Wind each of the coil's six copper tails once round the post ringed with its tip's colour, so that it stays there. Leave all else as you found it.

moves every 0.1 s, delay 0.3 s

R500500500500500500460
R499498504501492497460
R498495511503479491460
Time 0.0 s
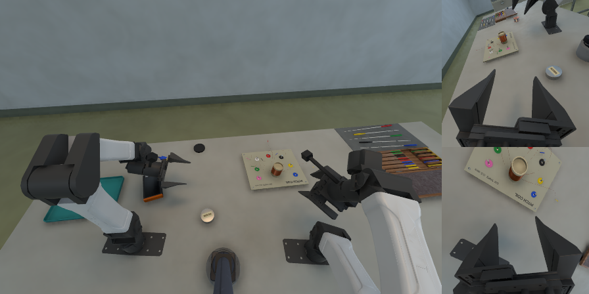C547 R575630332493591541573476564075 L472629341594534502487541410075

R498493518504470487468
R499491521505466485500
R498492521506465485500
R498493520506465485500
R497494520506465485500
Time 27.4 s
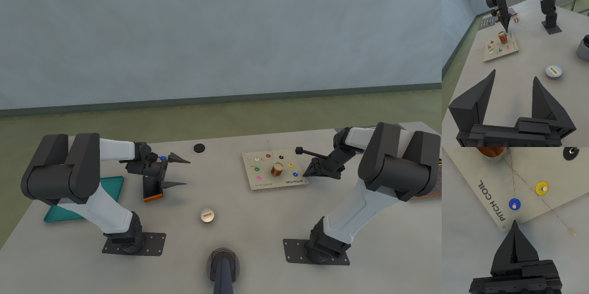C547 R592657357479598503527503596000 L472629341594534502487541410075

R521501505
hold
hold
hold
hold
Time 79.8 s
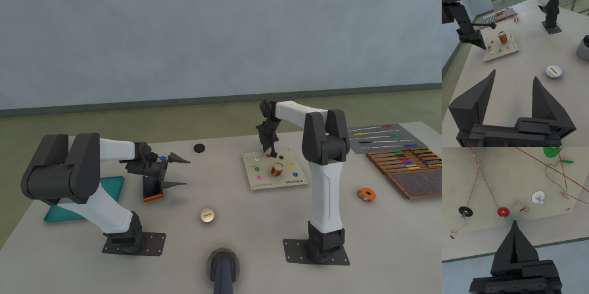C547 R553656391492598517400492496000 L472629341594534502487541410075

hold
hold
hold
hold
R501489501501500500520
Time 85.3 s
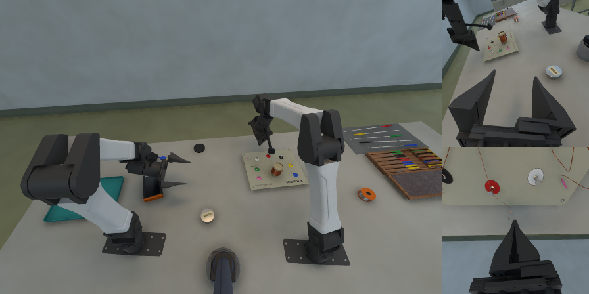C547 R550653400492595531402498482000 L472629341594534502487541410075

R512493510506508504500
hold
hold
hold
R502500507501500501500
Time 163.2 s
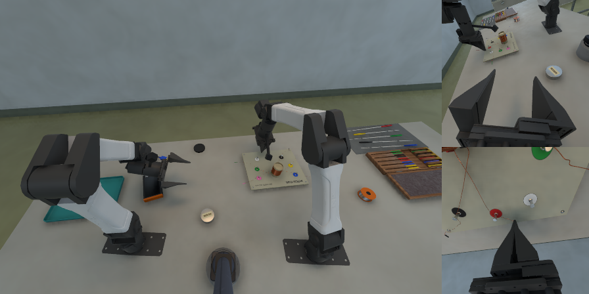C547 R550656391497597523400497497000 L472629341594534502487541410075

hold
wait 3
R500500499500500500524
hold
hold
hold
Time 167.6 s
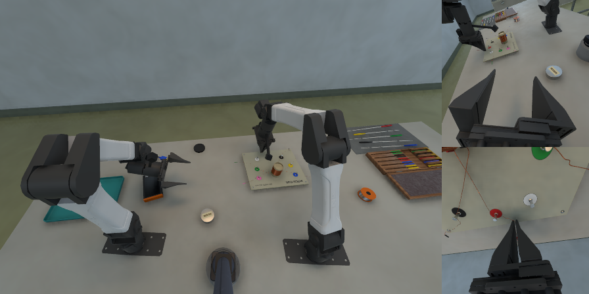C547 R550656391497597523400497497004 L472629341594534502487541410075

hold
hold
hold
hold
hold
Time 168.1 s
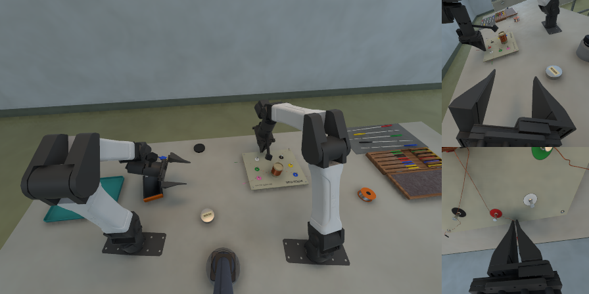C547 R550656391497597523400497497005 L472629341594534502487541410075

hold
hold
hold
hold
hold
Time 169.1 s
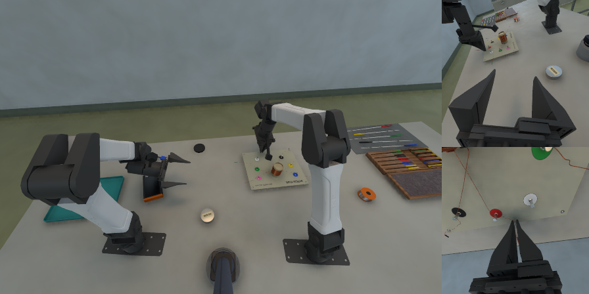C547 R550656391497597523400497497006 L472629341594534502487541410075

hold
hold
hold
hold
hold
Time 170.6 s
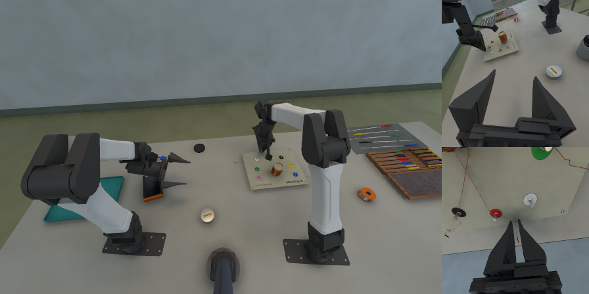C547 R550656391497597523400497497013 L472629341594534502487541410075

hold
hold
hold
hold
hold
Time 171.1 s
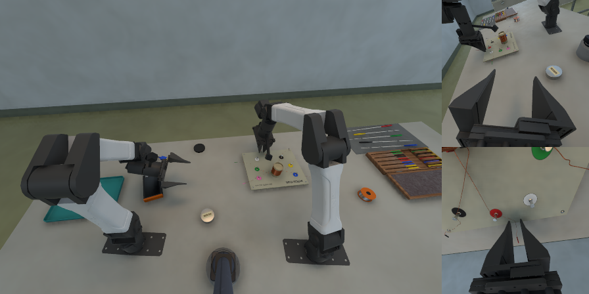C547 R550656391497597523400497497019 L472629341594534502487541410075

hold
hold
hold
hold
hold
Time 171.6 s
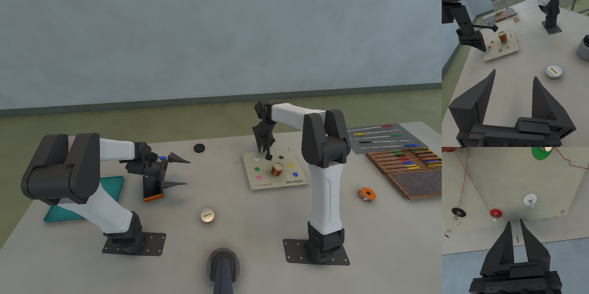C547 R550656391497597523400497497020 L472629341594534502487541410075

hold
hold
hold
hold
hold
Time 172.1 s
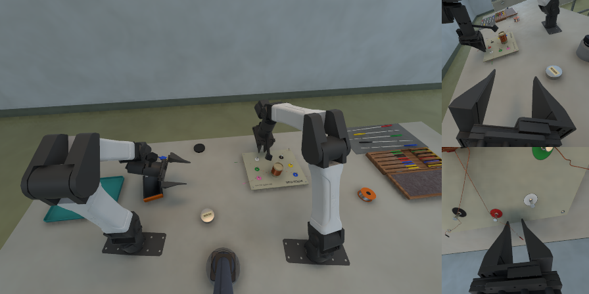C547 R550657391497597523400497497024 L472629341594534502487541410075

hold
hold
hold
hold
hold
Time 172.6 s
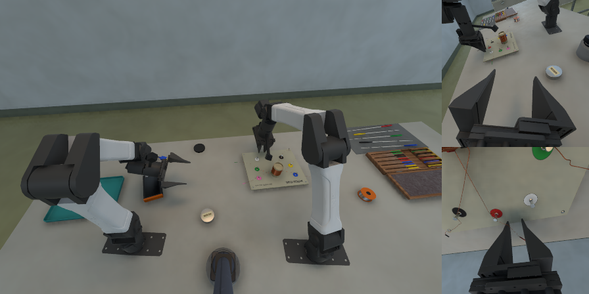C547 R550657391497597523400497497024 L472629341594534502487541410075

hold
hold
hold
hold
hold
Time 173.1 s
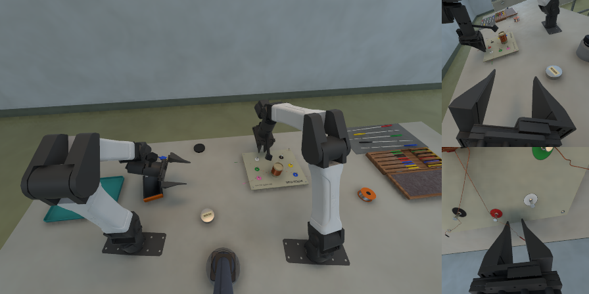C547 R550657391497597523400497497024 L472629341594534502487541410075

hold
hold
hold
hold
R500495499
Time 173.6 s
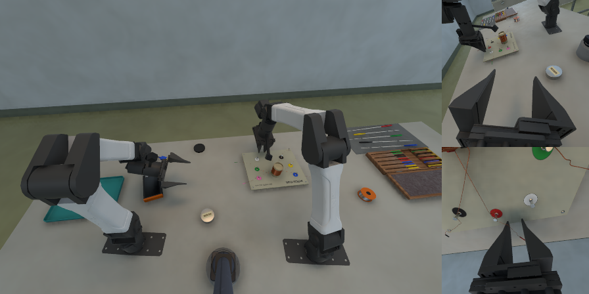C547 R550657391497597523400497497024 L472629341594534502487541410075

R501491500499499500500
R499486500498494500500
R498483502499490501500
R499486505499486501500
R498491505497483500500
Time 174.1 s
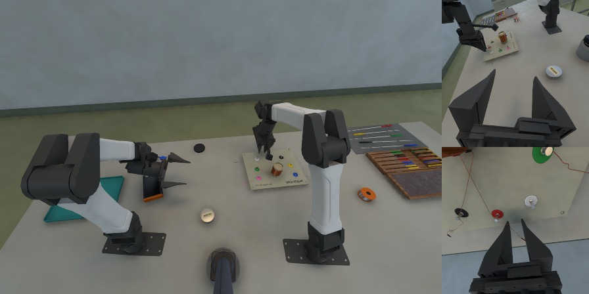C547 R550654390497598521400498495024 L472629341594534502487541410075

R498494507497481500500
R500498507497482501500
R499501503498487501500
R499502502
hold
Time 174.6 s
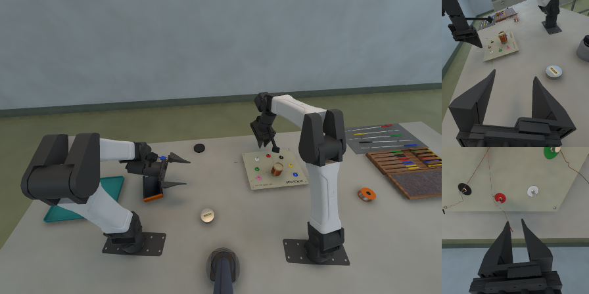C547 R550649392492598518404497473024 L472629341594534502487541410075

hold
hold
hold
hold
hold
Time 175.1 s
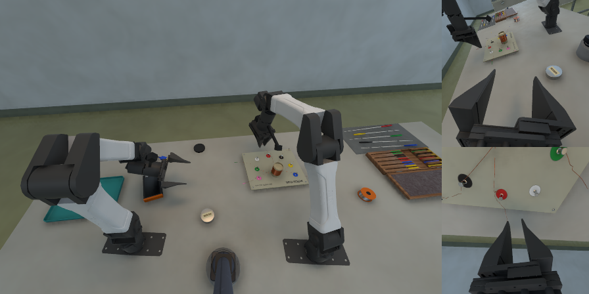C547 R550649393491598517406497465024 L472629341594534502487541410075

hold
hold
hold
hold
hold
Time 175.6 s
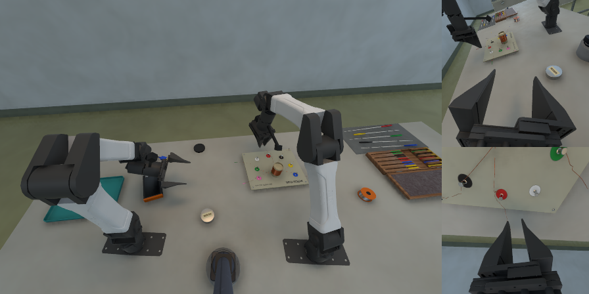C547 R550649393491598517406497465024 L472629341594534502487541410075

hold
hold
R501503500498501500500
R506504501495511500500
R512504502492523500500
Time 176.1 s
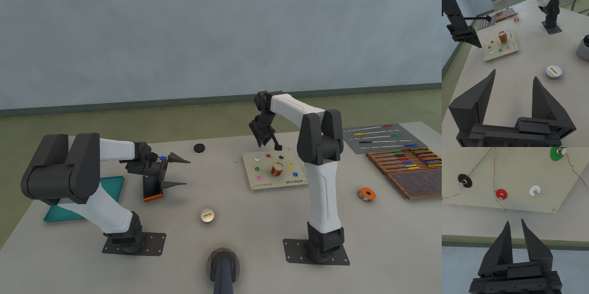C547 R550649393491598517406497465024 L472629341594534502487541410075

R516504503491531499500
R515504503492530498500
R510504502494520498500
R505503501497510499500
R503503501
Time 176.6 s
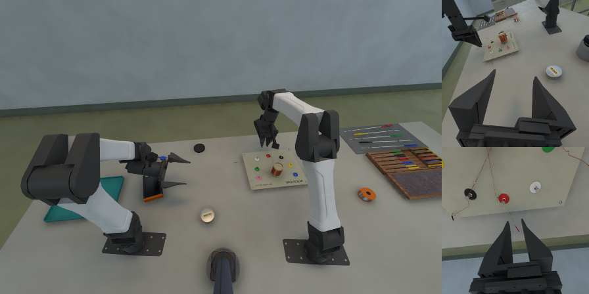C547 R554649393495599510400495494024 L472629341594534502487541410075

hold
R502503501499500499500
R501503500499496499500
R500504500499492499500
R500504500498489499500
R498505499498487499500
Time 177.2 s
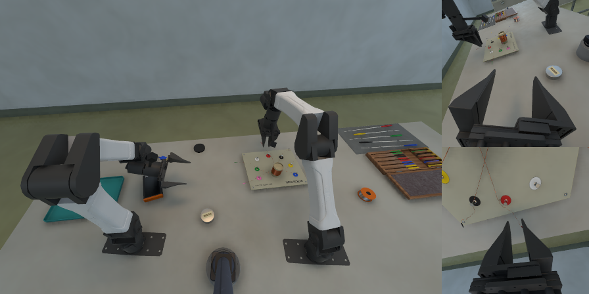C547 R555649393496600507400496504024 L472629341594534502487541410075

R497509498498485499500
R497512497498484499500
R498514498498486499500
R498513498498491500500
R499512498498495500500
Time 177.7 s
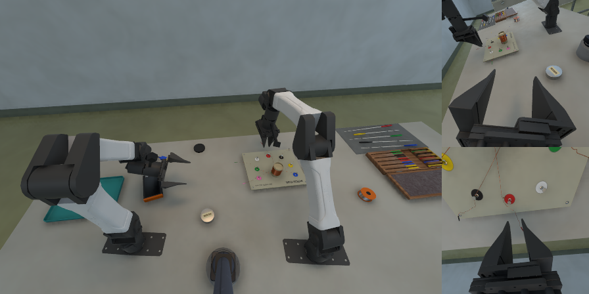C547 R555650393496600506401497484024 L472629341594534502487541410075

hold
hold
hold
R498512497
R497515496
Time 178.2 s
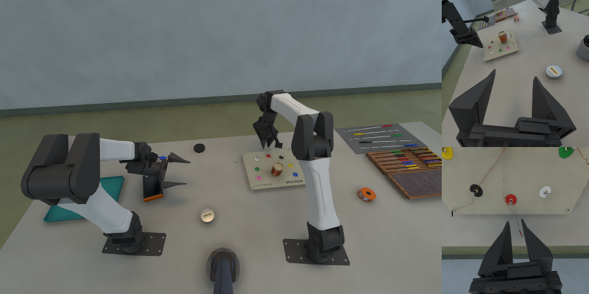C547 R555652393496600506403497477024 L472629341594534502487541410075

hold
R498509497
hold
hold
R500499500500499501500
R503494502501500501500
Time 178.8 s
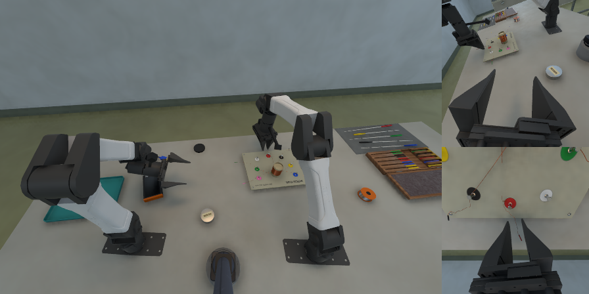C547 R555654393496600505403497477024 L472629341594534502487541410075

R502494502
hold
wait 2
R500490505
R500487506
hold
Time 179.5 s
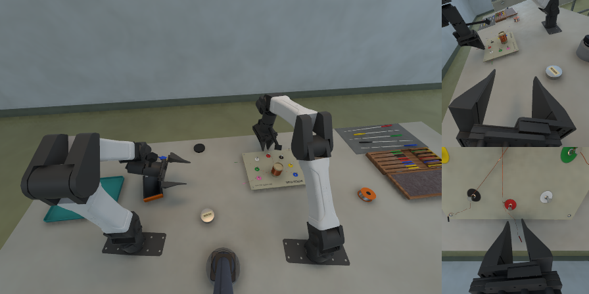C547 R555655392496600504403497477024 L472629341594534502487541410075

hold
R501502500
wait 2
R501505499
R501509498
R501511496
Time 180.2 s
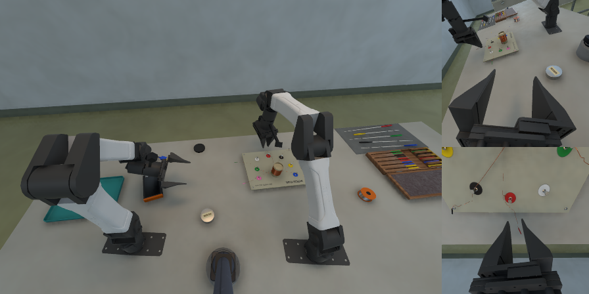C547 R555651394496600506403497477024 L472629341594534502487541410075

R501510495
R501505497
hold
hold
R500495501
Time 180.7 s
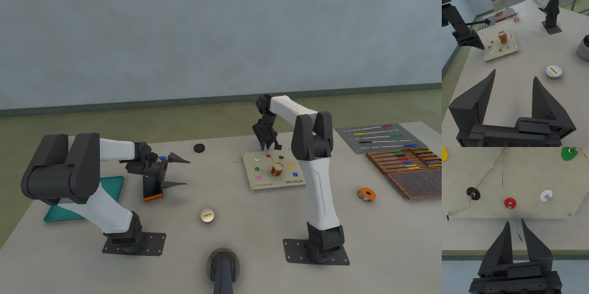C547 R555655393496600504403497477024 L472629341594534502487541410075

hold
R500494502
R500493502
R499492502
R499492503
R500492504
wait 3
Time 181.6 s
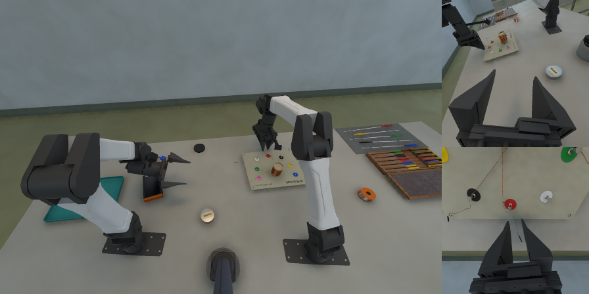C547 R555655393496600504403497477024 L472629341594534502487541410075

R500496501500499501476
hold
hold
hold
hold
hold
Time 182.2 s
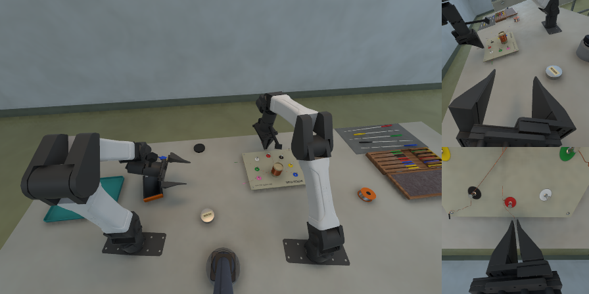C547 R555653393496600505403497476000 L472629341594534502487541410075

hold
hold
R500499501501500501500
R499501502502500501500
R498504503503500501500
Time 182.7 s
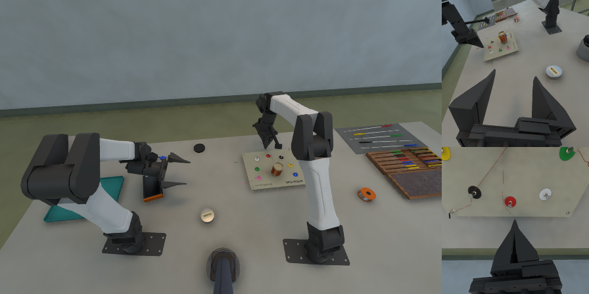C547 R555653393496600505403497476000 L472629341594534502487541410075

R496503502504500502500
R494500501505500502500
R492495500506500502500
R490493498506500503500
R489493496506500503500
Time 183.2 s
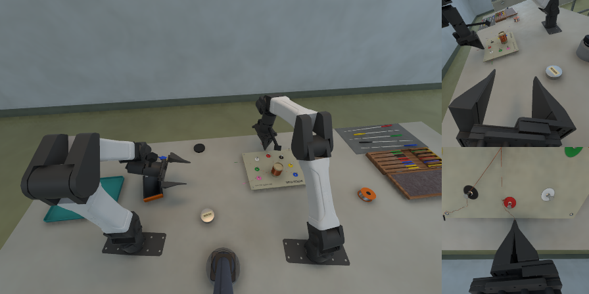C547 R554656394495600507403497476000 L472629341594534502487541410075

R490494495505500502500
R491495493505500502500
R492496493504501502500
hold
R496495498
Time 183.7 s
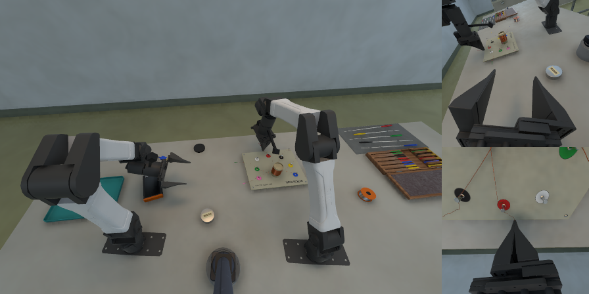C547 R551656392493599514403496475000 L472629341594534502487541410075

R497495499502500501500
hold
hold
hold
hold
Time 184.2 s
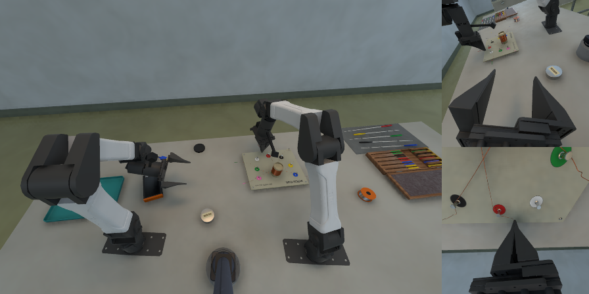C547 R550656391492598516403496476000 L472629341594534502487541410075

hold
hold
R497494498504501501500
R497495496505502501500
R496495494506503501500
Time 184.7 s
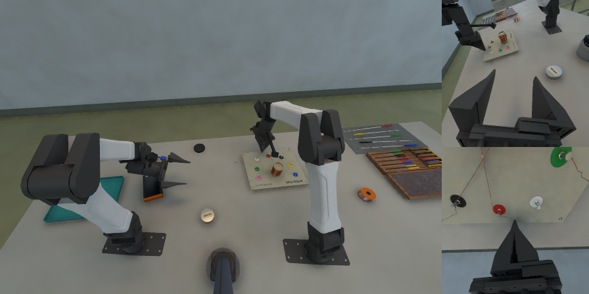C547 R550656391492598516403496476000 L472629341594534502487541410075

R496494493507504501500
R497494490508505501500
R498495489508505501500
R501496488508506501500
R505497487508507501500
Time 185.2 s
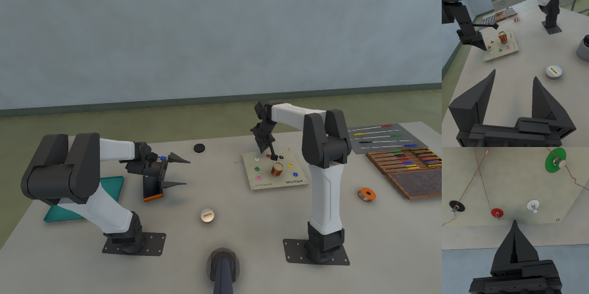C547 R549656388492597523402497479000 L472629341594534502487541410075

R508497486508507501500
R508497486508506501500
R510497488508505502500
R512497489507504503500
R514497492506503504500
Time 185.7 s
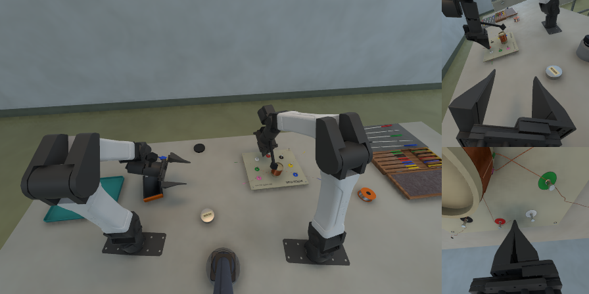C547 R551656383493594533401497487000 L472629341594534502487541410075

R515497494503502506500
R516499498501501508500
R516501501499500509500
R515501503498499510500
R514500505497498512500
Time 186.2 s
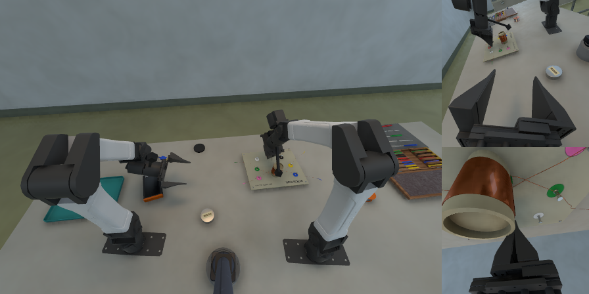C547 R557655380489590543401492492000 L472629341594534502487541410075

R512501509493498513500
R511503512488497512500
R508503513487497509500
R506503512487498506500
R505502509
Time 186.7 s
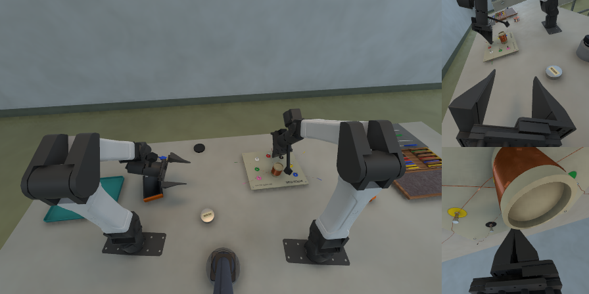C547 R562655382473588540404475492000 L472629341594534502487541410075

R505502506496499500500
R505502503
hold
hold
hold
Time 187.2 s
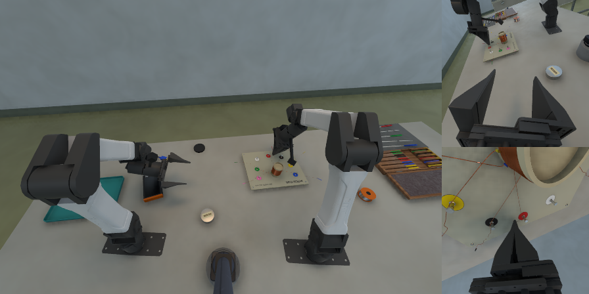C547 R563655386463590524407464494000 L472629341594534502487541410075

hold
hold
hold
hold
hold
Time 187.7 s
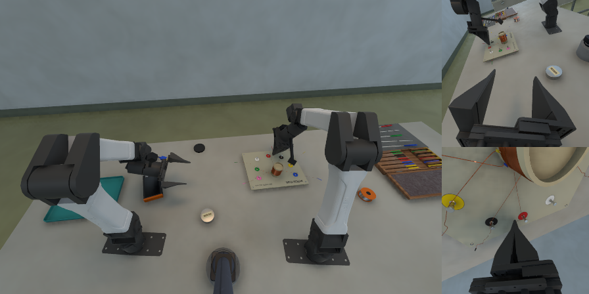C547 R563655386463590524407464494000 L472629341594534502487541410075

hold
hold
R502503507496499500500
R500503510492499500500
R497504512491499496500
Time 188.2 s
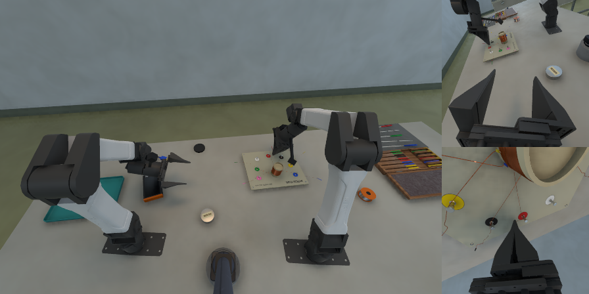C547 R563655386463590524407464494000 L472629341594534502487541410075

R494502511492499491500
R491501515496500487500
R489499511500501484500
R488499506503501485500
R487500502504501487500
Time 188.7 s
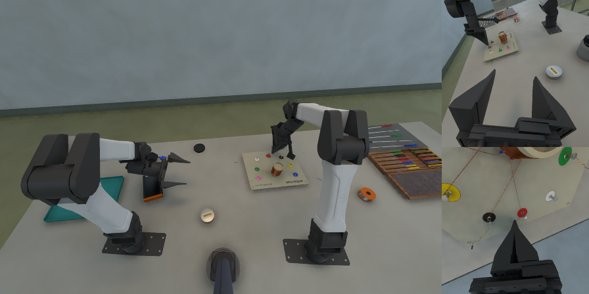C547 R562655389467593514406467496000 L472629341594534502487541410075

R487500499505501490500
R489499496505501492500
R493496496504501495500
hold
R497494500
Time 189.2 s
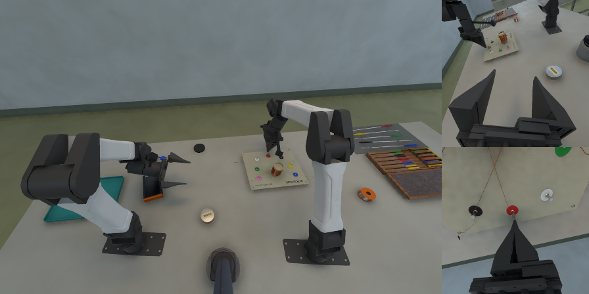C547 R556656391488598515401488497000 L472629341594534502487541410075

hold
hold
hold
hold
hold
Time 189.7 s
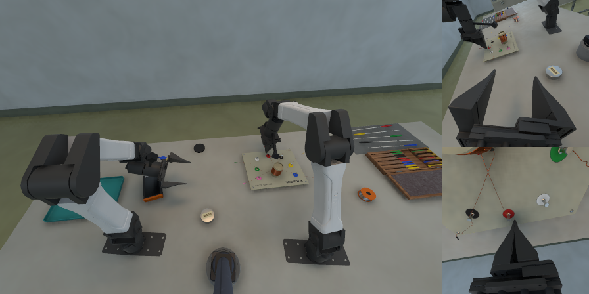C547 R555656390492598517400493497000 L472629341594534502487541410075

hold
R498495500502501500520
hold
hold
hold
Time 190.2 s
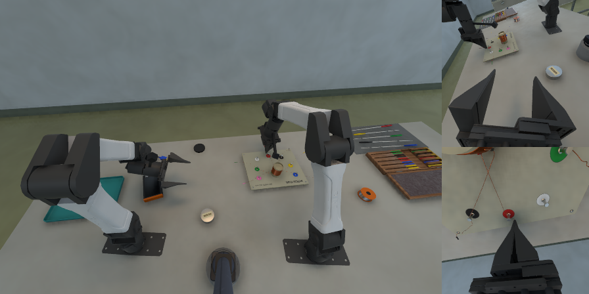C547 R555656390492598517400493497000 L472629341594534502487541410075

R499495500501500500500
R499498504500500500500
R500500508498500500500
R499496511
R499491511500500500500
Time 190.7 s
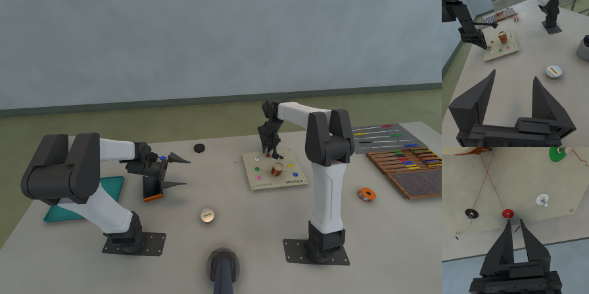C547 R555656390492598518400493497020 L472629341594534502487541410075

R501482508502502499500
R503476505503505499500
R509481503504514497500
R514485502507524496500
R518488502510530495500
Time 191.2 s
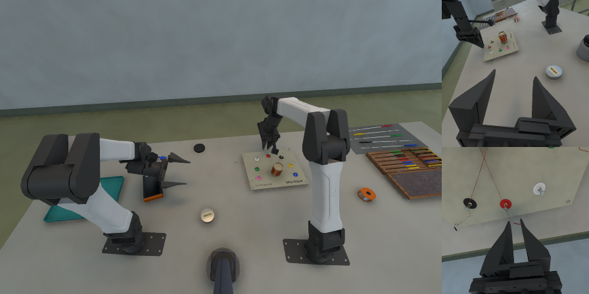C547 R555652393493598518400493498020 L472629341594534502487541410075

R519491502512531495500
R519496503513531496500
R518501501513528497500
R514501500509519498500
hold
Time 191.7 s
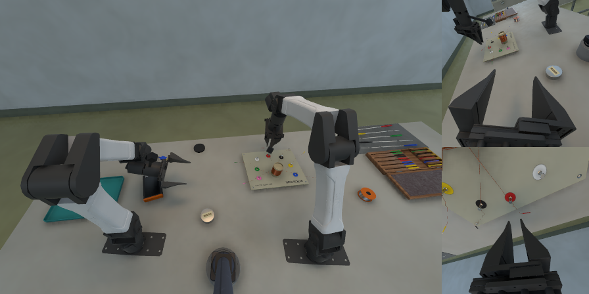C547 R560648394507596527405498532020 L472629341594534502487541410075

hold
R503496500502502500500
hold
hold
hold
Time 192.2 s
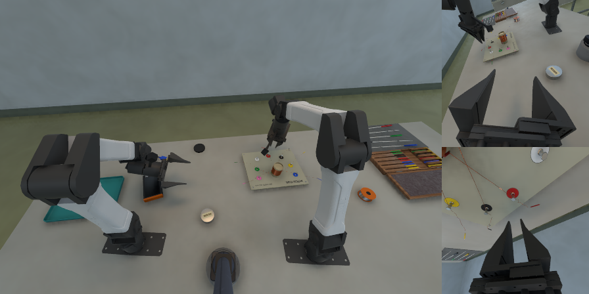C547 R565650394517593534416496554020 L472629341594534502487541410075

hold
hold
hold
hold
hold
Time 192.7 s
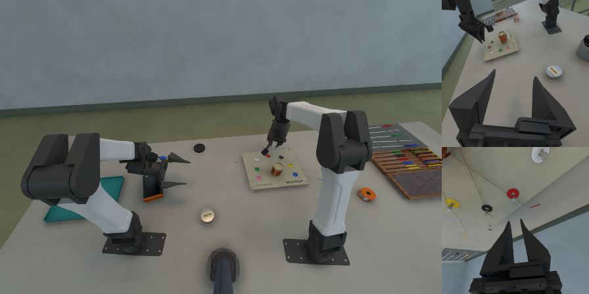C547 R565650394517593534416495554020 L472629341594534502487541410075

hold
hold
hold
hold
hold
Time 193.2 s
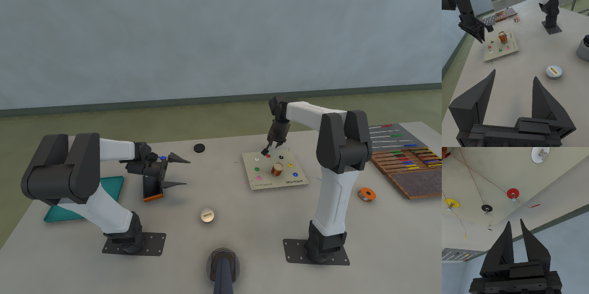C547 R565650394517593534416495554020 L472629341594534502487541410075

hold
hold
R501485500502500500500
R500474499501498501500
R500465499501497502500
